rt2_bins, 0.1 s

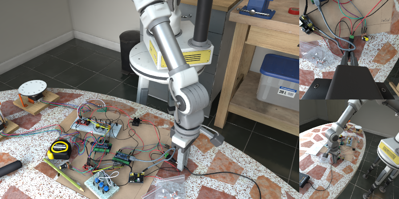R 109 543 14, 0 0 -100, -78 -63 0, 8. Camera 313 984 625, -18 -77 -62, -97 22 1

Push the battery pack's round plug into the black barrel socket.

0 128 128 128 129 128 122 255
